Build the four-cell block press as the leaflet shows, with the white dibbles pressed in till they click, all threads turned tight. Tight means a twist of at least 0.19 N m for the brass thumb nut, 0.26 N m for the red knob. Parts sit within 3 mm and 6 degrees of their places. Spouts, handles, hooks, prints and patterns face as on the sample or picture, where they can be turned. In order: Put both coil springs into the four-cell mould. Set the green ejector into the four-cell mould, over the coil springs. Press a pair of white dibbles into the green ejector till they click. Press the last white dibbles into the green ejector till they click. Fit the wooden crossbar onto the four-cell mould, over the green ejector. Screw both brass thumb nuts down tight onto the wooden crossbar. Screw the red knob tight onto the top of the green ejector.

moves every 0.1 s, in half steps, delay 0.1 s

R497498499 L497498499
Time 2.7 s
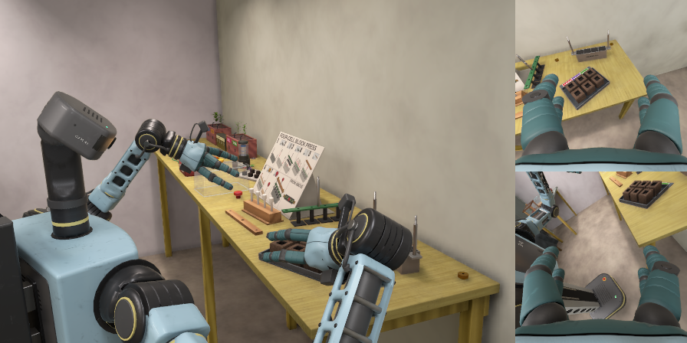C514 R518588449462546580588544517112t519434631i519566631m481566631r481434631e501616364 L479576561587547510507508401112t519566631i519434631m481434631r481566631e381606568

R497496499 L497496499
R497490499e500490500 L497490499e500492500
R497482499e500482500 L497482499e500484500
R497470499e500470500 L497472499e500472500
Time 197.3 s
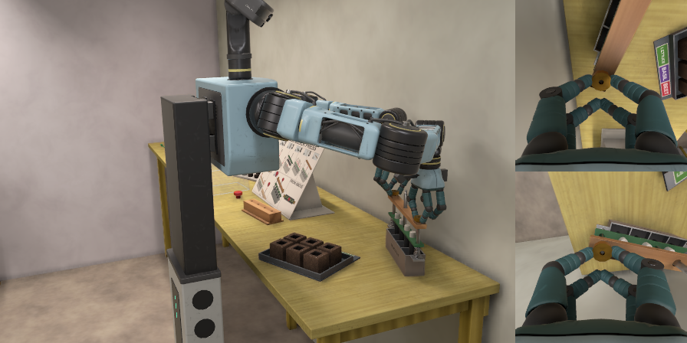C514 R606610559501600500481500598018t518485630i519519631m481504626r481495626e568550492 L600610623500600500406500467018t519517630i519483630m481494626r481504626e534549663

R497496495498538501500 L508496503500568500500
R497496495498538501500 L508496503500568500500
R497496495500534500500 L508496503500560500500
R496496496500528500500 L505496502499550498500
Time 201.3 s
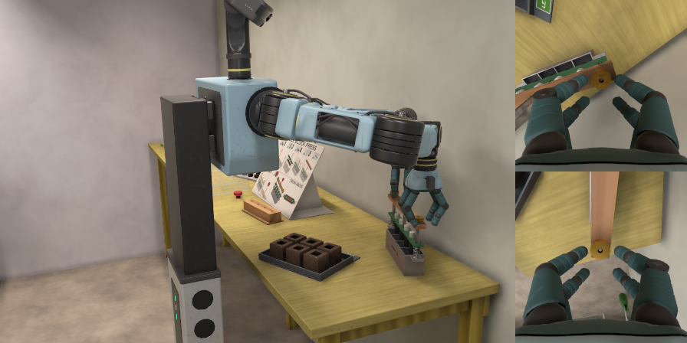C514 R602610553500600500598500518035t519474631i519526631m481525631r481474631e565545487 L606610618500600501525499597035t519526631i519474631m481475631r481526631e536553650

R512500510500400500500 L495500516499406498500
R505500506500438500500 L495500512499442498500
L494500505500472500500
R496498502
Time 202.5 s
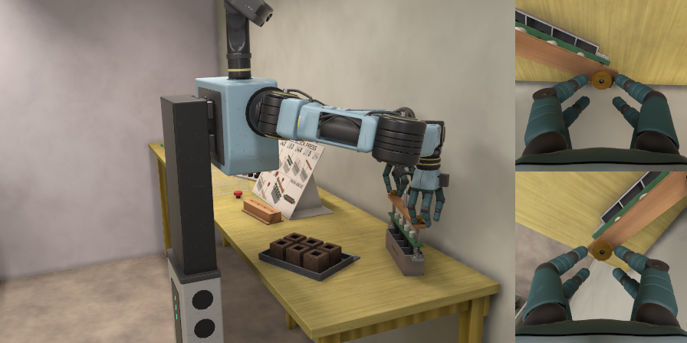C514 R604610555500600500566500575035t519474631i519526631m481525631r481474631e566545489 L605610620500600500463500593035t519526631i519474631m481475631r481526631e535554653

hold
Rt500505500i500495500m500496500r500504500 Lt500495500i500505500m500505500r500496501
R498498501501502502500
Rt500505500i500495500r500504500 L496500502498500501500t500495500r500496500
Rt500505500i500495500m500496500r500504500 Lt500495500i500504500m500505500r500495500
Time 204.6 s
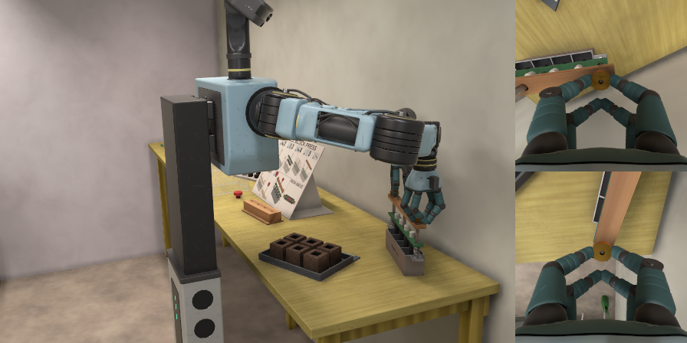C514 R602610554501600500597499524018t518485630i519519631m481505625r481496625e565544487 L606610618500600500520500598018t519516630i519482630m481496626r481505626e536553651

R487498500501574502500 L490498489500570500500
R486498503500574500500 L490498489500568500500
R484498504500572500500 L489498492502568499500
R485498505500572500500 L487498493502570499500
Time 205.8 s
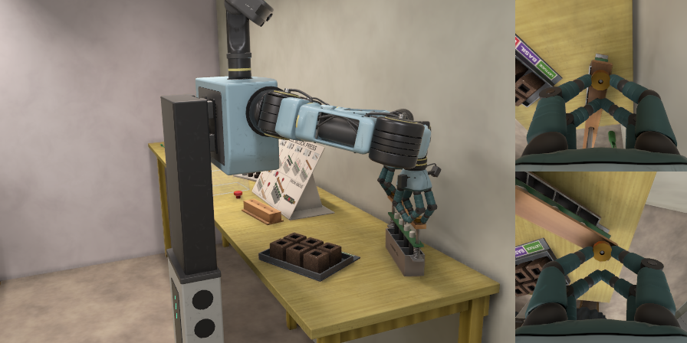C514 R597610556501600500547499412018t518484630i519519631m481505625r481496625e565546487 L601610614500600500599500511018t519516630i519482630m481496626r481505626e536553654

R495498512502574499500 L486498503500568500500
R495496512501574502500 L485498505500570500500
R496496511501574502500 L485498505500570500500
R499498512500574500500 L485496505500570500500
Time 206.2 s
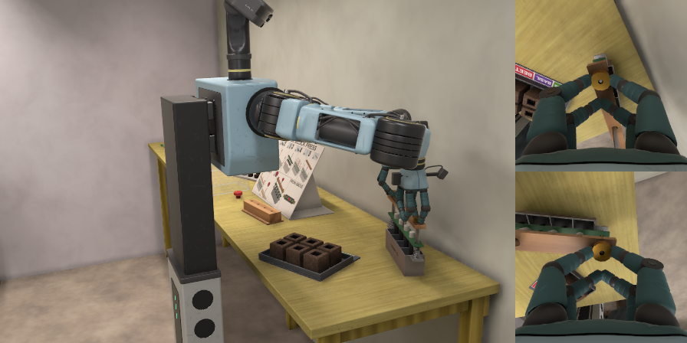C514 R596610558501600500504500400018t518484630i519518631m481505625r481496625e566546488 L600610614500600500595500470018t519516630i519482630m481496626r481505626e535553656

R501498511500574500500 L486496507500568500500
R501498511502574499500 L487496509500568500500t499469482i501545466
R501496511502574499500 L489498510500570500500
R503496510499574498500 L489496510500570500500
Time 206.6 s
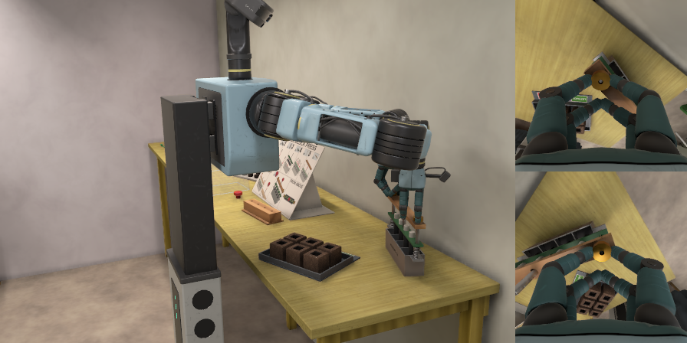C514 R597610560500600500461500408018t518484630i519518630m481505625r481496625e567547490 L598610615499600500575500434018t519516630i519482630m481496626r481505626e535552659

R504498509500574500500 L490496512499570498500
R504498509500574500500 L490496512499570498500
R506498508502574499500 L492496511500570500500
R506496508499574498500 L493496513500568500500
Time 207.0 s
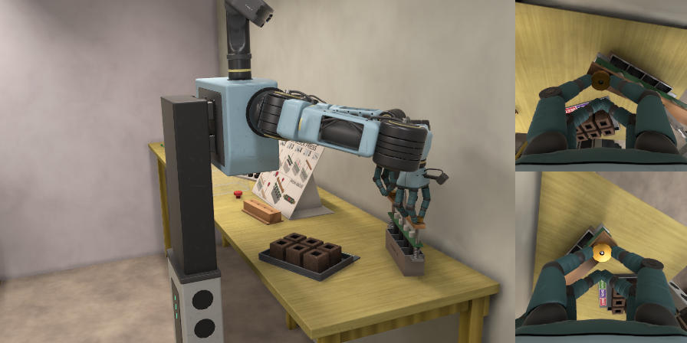C514 R598610562500600500425500433018t518484630i519518631m481505625r481496625e568548492 L597610617500600500541500409018t518516630i519482630m481496626r481505626e534551661

R507496505499574498500e507496510 L496496513500568500500
R507498505500574500500 L496496513500568500500
R507496505502574499500 L496496513500570500500
R508496503502574499500 L498496514499570498500
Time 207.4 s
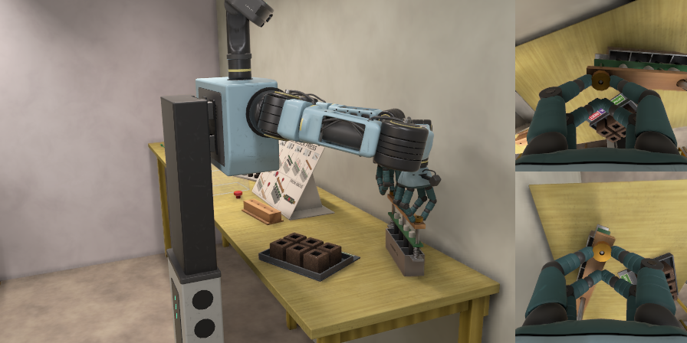C514 R600610563500600500404500472018t518484630i519518631m481505625r481496625e568548493 L596610618499600500501500400018t518516630i519482630m481496626r481505626e534550663

R507496501499574498500 L498496514499570498500
R509496500499574498500 L500496513499570498500
R509496500500574500500 L502496513500568500500
R508498498500574500500 L502496513500568500500
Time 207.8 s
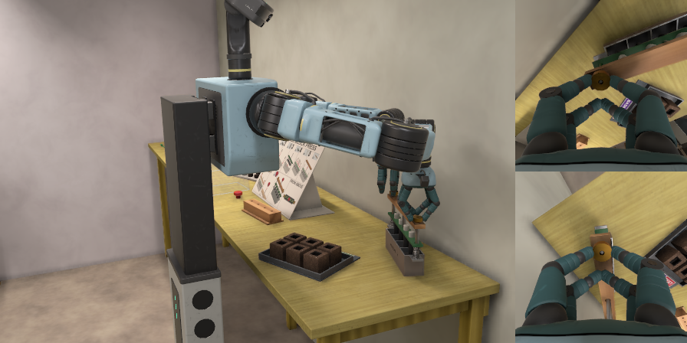C514 R602610563500600500401500516018t518484630i519518631m481505625r481496625e569549494 L597610620500600500460500409018t518516630i519482630m481496626r481505626e533550664

R506498495500574500500 L503496510500570500500
R506496495499574498500 L503496510500570500500
R505496493499574498500 L504496509500570500500t501469483i500545465
R505496493500574500500 L506496508500570500500
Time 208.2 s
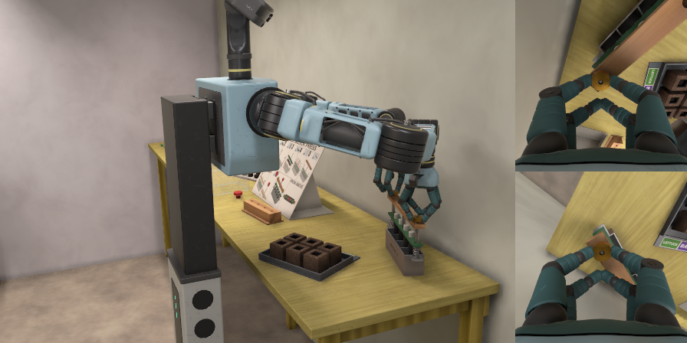C514 R604610562500600500418500557018t518484630i519518631m481505625r481496625e569550494 L598610622500600501426500433018t518516630i519482630m481496626r481505626e533549664

R504496491500574500500 L505496506500570500500
R503496492500572500500 L505496506497570499500
R502496490499572498500 L506496504497568499500
R500496491500574500500 L506496504500568500500
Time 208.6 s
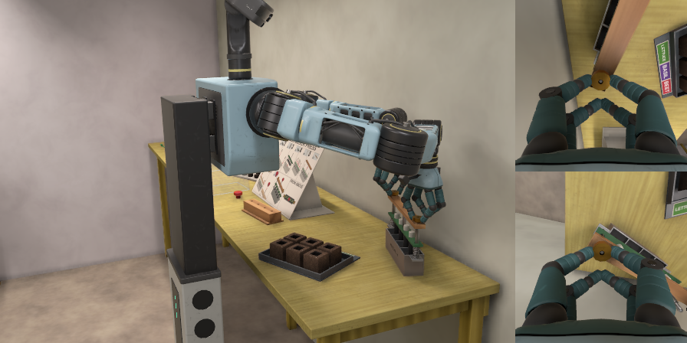C514 R605610561500600500450500587018t518484630i519518631m481505625r481496625e568550493 L599610623500600501405500469018t519516630i519482630m481496626r481505626e534548663

R499496489500574500500i499455466m500472478e498496496 L507496501500570500500
R499496489500574500500e497496495 L507496501500570500500
R497496490500566500500e498496496 L506496499500564500500
R496496491500556500500 L504496498500552500500
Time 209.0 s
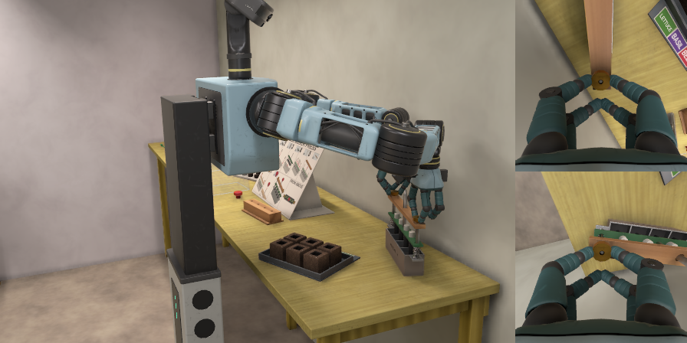C514 R606610559500600500492500600018t518484630i519518631m481505625r481496625e567550492 L601610623500600501400500510018t519516630i519482630m481496626r481505626e535547661

R496496496500538500500 L502496499500536500500
hold
R496496500
R496496500500502500500
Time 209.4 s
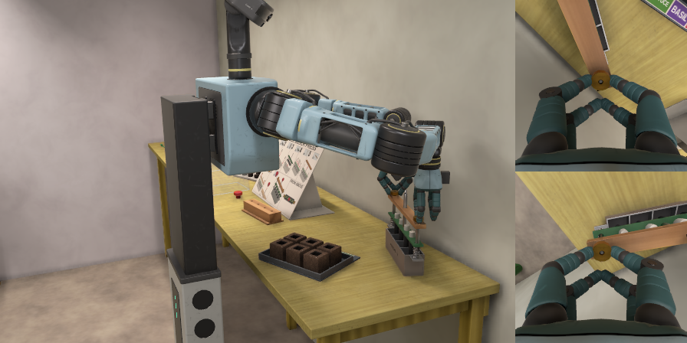C514 R606610557501600500518499598018t518484630i519518631m481505625r481496625e567550491 L603610623500600501406500534018t519516630i519482630m481496626r481505626e535547660

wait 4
L494494501
R496494500
hold
hold
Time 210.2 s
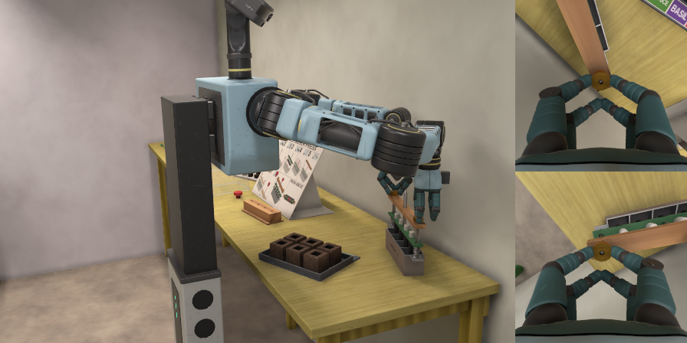C514 R606610557501600501519499598018t518484630i519518631m481505625r481496625e566550491 L603610623500600501406500534018t519516630i519482630m481496626r481505626e535547660

hold
hold
R496494502498500501500t500519491i499467481m500480487r500519487 L494494501497502499500t500479491i499534481m500521486r500478486
Rt500505498i500491497m500495497r500505497 Lt500495498i500509497m500505497r500495497
R496496502t500499500i500502500m500501500r500499500 Lt500501500i500498500m500499500r500501500
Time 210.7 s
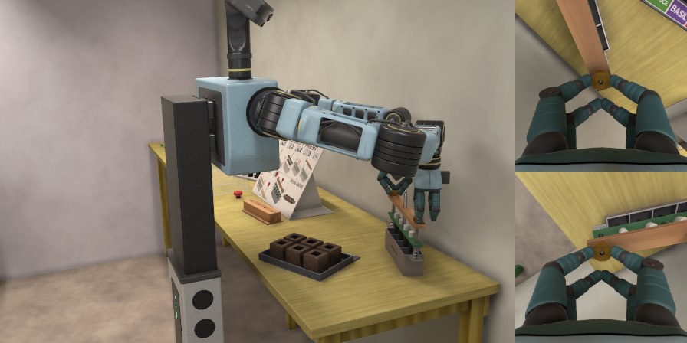C514 R606610557501600500519499598018t518484630i519519631m481505625r481495625e567550491 L603610623500600501406500534018t519517630i519482630m481496626r481505626e535547660

R496496502498496501500t500497500i500504500m500503500r500497500 L495496503498496501500t500503500i500496500m500497500r500503500
R496496504498476501500t500494500i500506500m500509501r500491501 L492494502498476501500t500506500i500494500m500491501r500509501
R496496509500450500500t500492500i500507500m500513503r500487503 L488496504500452500500t500508500i500493500m500486503r500513503
R496498515500418500500t500494501i500503500m500514504r500486504 L483498502500420500500t500505500i500496500m500486504r500514503
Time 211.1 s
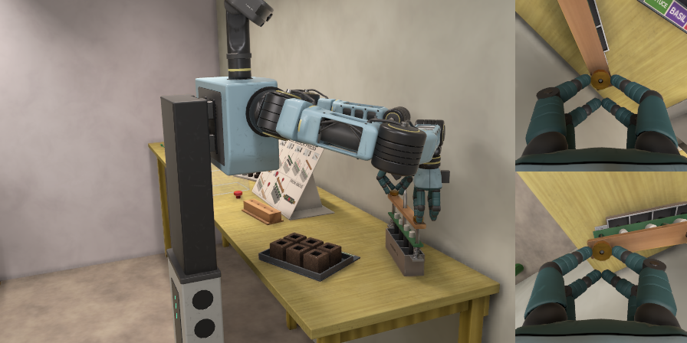C514 R605610557500600500515500599026t518480630i519523631m481509626r481491626e567550491 L602609623500600500405500531026t519520630i519478631m481491626r481509627e535547661

R496498518500392500500m500511504r500489504 L480498501500396500500m500489503r500511503
R492498520500376500500r500492502 L477498498500380500500m500493502r500507502
R488496520500370500500m500504501r500495501 L478498496500374500500m500495501r500504501e494516510
R482496518500368500500r500497501 L478498491500372500500e495516507
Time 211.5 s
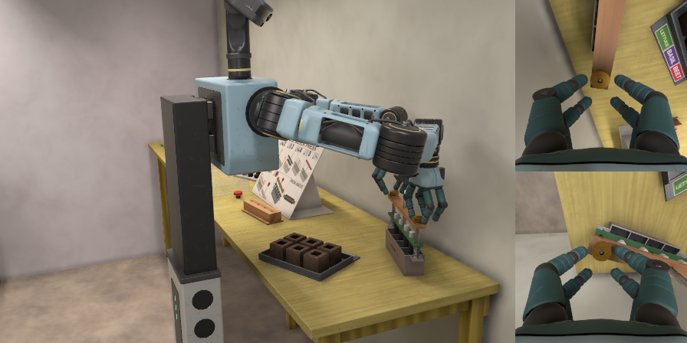C514 R605609560500600500459500591036t518474631i519526631m481523630r481477630e568550493 L600609623500600500403500477035t519526631i519474631m481478630r481523630e534547663

R480496514500368500500m500502500 L481496489498372501500r500502500
R479498511500368500500e504492504 L484498486500372500500
R479498506500370500500e503490501 L487498484500372500500
R476498501498370501500e501488497 L490500480500372500500
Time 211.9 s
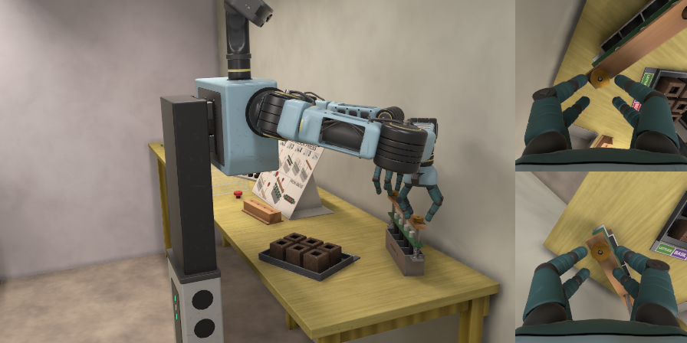C514 R602609563500600500406500535036t518474631i519526631m481525631r481474631e569550494 L597609621500600500446500416035t519526631i519474631m481475631r481525631e533549665

R477500498498370501500 L495498480500372500500
R478498496500368500500 L499498480500372500500
R478500491500368500500 L503500483500372500500
R480500488501368502500 L505500484500372500500
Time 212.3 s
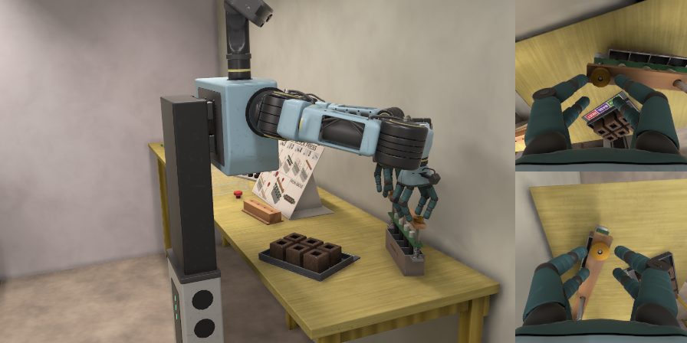C514 R599609562500600499409500459036t518474631i519526631m481526631r481474631e568548493 L596609618500600500520500402035t519526631i519474631m481475631r481526631e534551663

R483500484500372500500 L508500485500376500500
R488500486500388500500 L510500488500392500500
R492500488500410500500 L507500492500414500500
R495500494498444501500 L503500496499446498500
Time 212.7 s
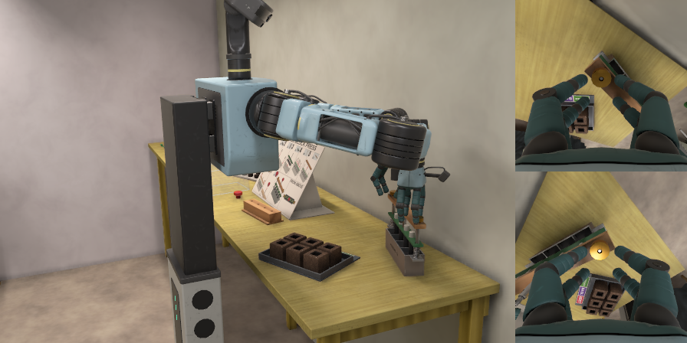C514 R596609560500600500462500408036t518474631i519526631m481526631r481474631e567547490 L598609615500600500580500440035t519526631i519474631m481475631r481526631e535552659

hold
R496498502500492500500
hold
L498498501500500500500
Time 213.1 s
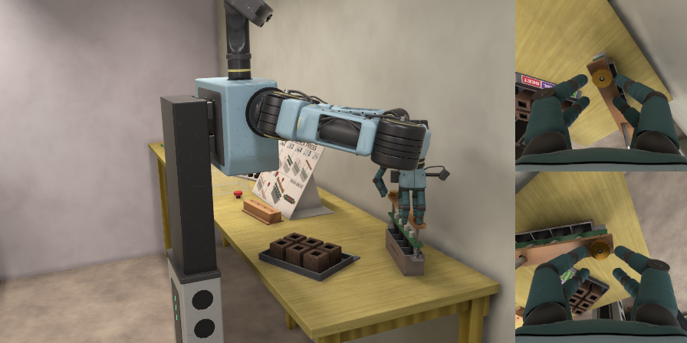C514 R596610559500600499486499401036t518474631i519526631m481526631r481474631e566547489 L599610614500600500592500461035t519526631i519474631m481475631r481526631e535552658

R497498499
hold
L496498502
hold
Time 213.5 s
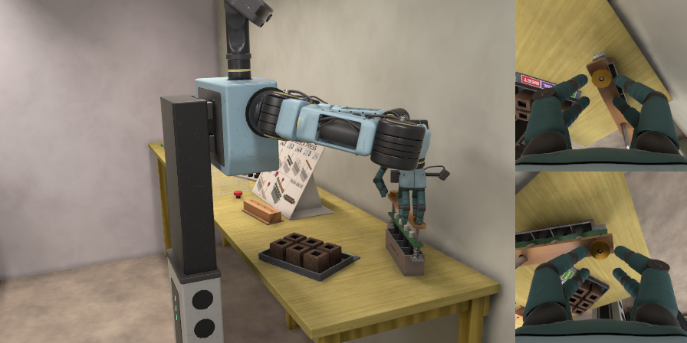C514 R596610559500600500486500401036t518474631i519526631m481526631r481474631e566547489 L599610614500600500592500461035t519526631i519474631m481475631r481526631e535552658

hold
R497500504
hold
hold
R498500501
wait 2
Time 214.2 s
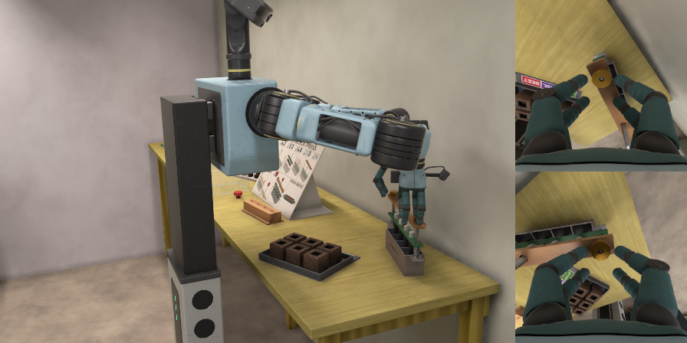C514 R596610559500600500486500401036t518474631i519526631m481526631r481474631e566547489 L599610614500600500592500461035t519526631i519474631m481475631r481526631e535552658

hold
R498498501t500505500i500495500m500496500r500505500 L496500502t500496500i500505500m500504500r500496500
R499498503 L497502504
Rt500505500m500496500r500505500 Lm500504500r500496500
Rt500505500i500496500m500496500r500505500 Lt500496500i500505500m500504500r500496500
Rt500504500i500496500m500496500r500504500 Li500505500m500504500r500496500
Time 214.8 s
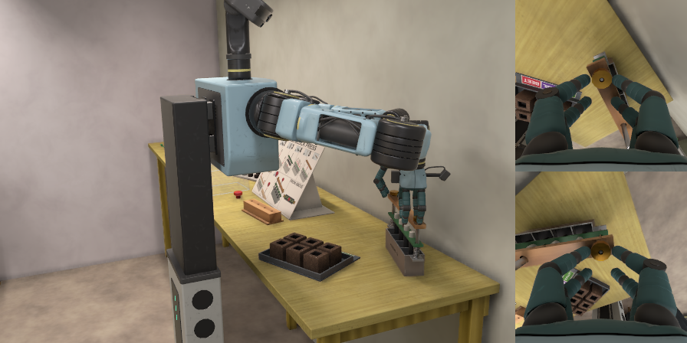C514 R596610559500600500486500401027t518479631i519522631m481522631r481479631e566547489 L599610614500600500592500461028t519522630i519478631m481478631r481522631e535552658

Ri500496500m500496500r500503500 Lt500496500m500504500r500496500
Rt500505498i500492497m500493498r500508497 Lt500496499i500508498m500507498r500493498
Rt500518493i500473488m500475489r500526488 Lt500483493i500526487m500525488r500475488
Rt500528485i500460475m500463477r500538475 Lt500472485i500540473m500538475r500462475
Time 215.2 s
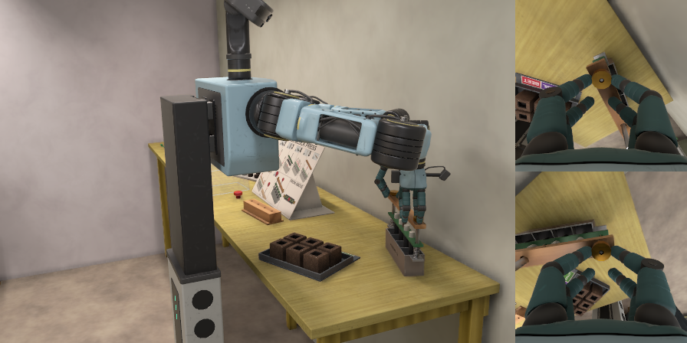C514 R596610559500600500486500401022t518481631i519520631m481517630r481484631e566547489 L599610614500600500592500461022t519520631i519481631m481483630r481518630e535552658

Rt500526486i500462476m500470480r500530480 Lt500470483i500543469m500534474r500465474
Rt500524488i500465480m500479487r500520487 Lt500471485i500541472m500527481r500473481
R498496501500502500500t501525488i500463478m500478486r500522486 Li500542470m500527480r500473480
R496496502500512500500t501530483i500456469m500471478r500529478 L494498501502510499500t500470483i500544468m500529478r500471478
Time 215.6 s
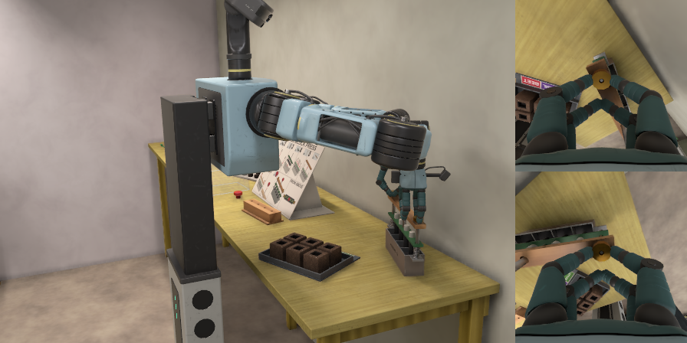C514 R597610559500600500485500401018t518483630i519518630m481506626r481496626e566547489 L599610615500600499592500461018t519518630i519483630m481495625r481505625e535552658

R497496504500526500500t500531482i500455467m500469476r500530476 L492498502502524499500t500469483
R499498507500546500500 L489498505502544499500i500544467
R501498511499562498500 L487498506500558500500
R503496510501570497500 L488498508500568500500
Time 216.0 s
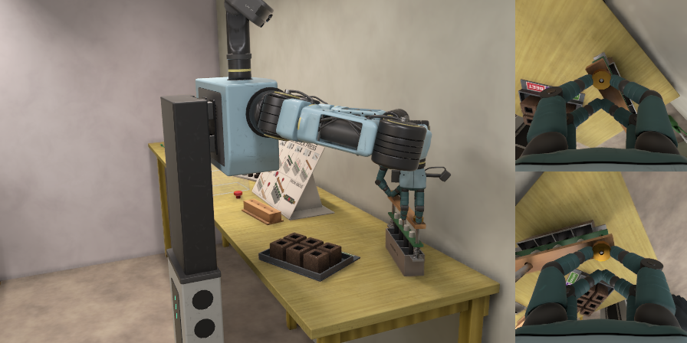C514 R597610560499600500473500404018t518484630i519518630m481506626r481497626e567548490 L598610615500600500587500450018t519518630i519483630m481496625r481505625e535552658

R503496510501574497500t501531482e507496510 L487496509500572500500
R504496509500574500500 L488496511500572500500
R504496509500574500500 L489498510500572500500
R506496508500574500500 L492498511500572500500
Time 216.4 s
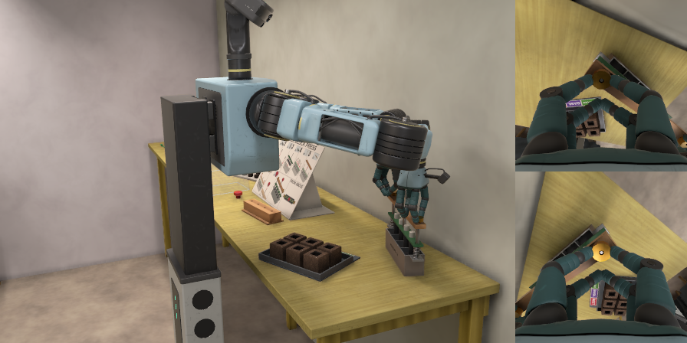C514 R598610562500600500435500424018t518484630i519518630m481506626r481497626e568548491 L597610616500600500559500419018t519518630i519483630m481496625r481505625e534551661

R506496508499576498500 L493496513500572500500
R508496507499576498500 L493496513500572500500
R507496505499574498500 L493496513500572500500
R509496504499574498500 L496498513500572500500
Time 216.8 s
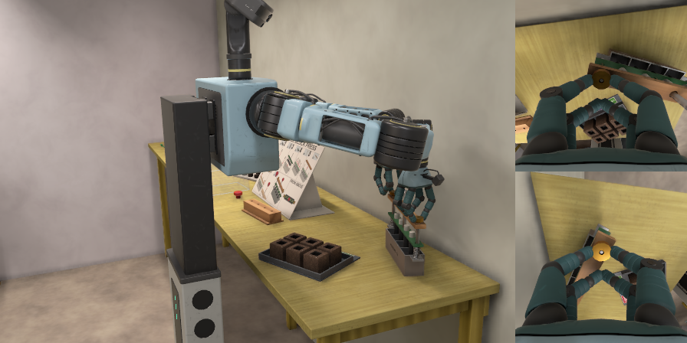C514 R599610563500600500408499460018t519484630i519518630m481506626r481497626e568548493 L596610618500600501519501402018t519517629i519483630m481496625r481505625e534550663

R508496503499574498500 L497498513500572500500
R510496502501574497500 L499496512500572500500
R509496500502574499500 L499496512500572500500
R508496498500574500500 L501496511500572500500
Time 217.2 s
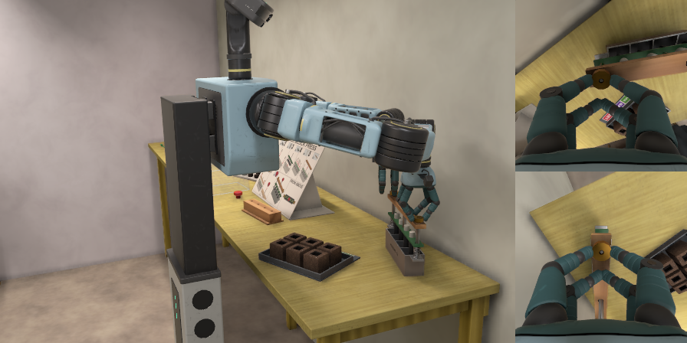C514 R601610563500600500400500504018t519484630i519518630m481506626r481497626e569549494 L596610620500600501476501403018t519517629i519483630m481496625r481505625e533549664

R508496498500576500500 L501498511500572500500
R507496496499576498500 L503498510500572500500
R507496496499574498500 L503496510500572500500
R506496495499574498500 L504496509500572500500
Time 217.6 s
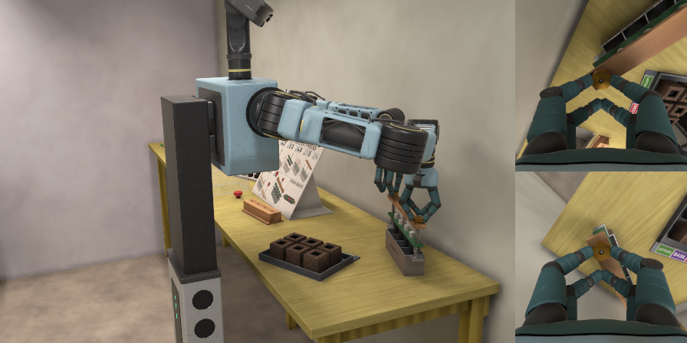C514 R603610562500600500412500547018t519484630i519518630m481506626r481497626e569550494 L597610622500600501438501422018t519517629i519483630m481496625r481505625e533549664

R505496493500574500500e501498502 L504496509498572501500
R505496493500574500500e500498500 L505496506498572501500
R503496492500572500500e500498500 L505496506500570500500
R501496493498558501500 L504496504499556498500
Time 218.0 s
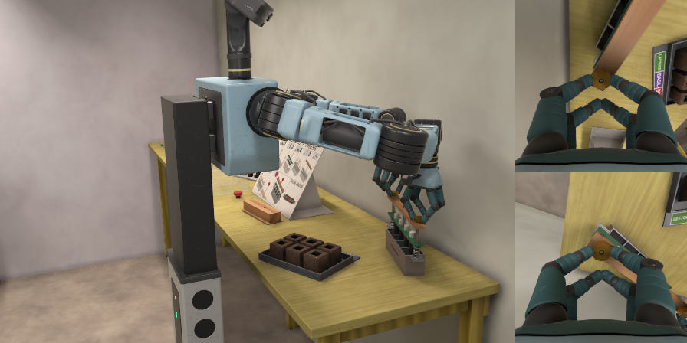C514 R605610561500600501440500580018t519484630i519518630m481506626r481497626e568550494 L599610623499600501411500455018t519517629i519483630m481496625r481505625e534548664

R498496496498542501500 L504496503499542498500
R496496497499532498500i501455466 L501496502500530500500
R496496497499526498500 L498496501500526500500
R496496497500524500500 L498496501500524500500
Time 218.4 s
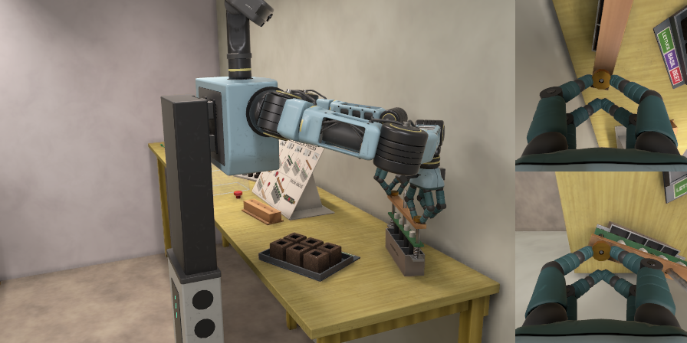C514 R606610560500600500467500594018t519484630i519518630m481506626r481497626e568550493 L600610624500600501402500482018t519517629i519483630m481496625r481505625e534547663

R497496499500524500500 L500496500500524500500
R497496499500524500500 L500496500500524500500
R496496497500526500500 L500496500498524501500
R496496497498526501500 L498498501498524501500
